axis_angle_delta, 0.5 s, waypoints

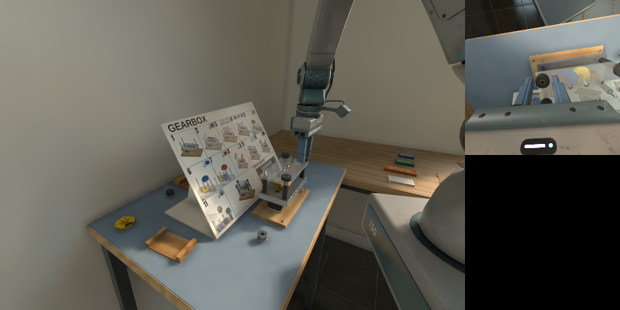R 291 -309 987, 1 1 -100, 40 92 1, 33. Base. Camera 345 320 1231, 24 -90 -37, -97 -25 -1

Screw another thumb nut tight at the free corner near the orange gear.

position: -0.1 -0.1 0.0; rotation: 0.00 0.00 1.00 48.1
base: 0.0 0.0 0.0
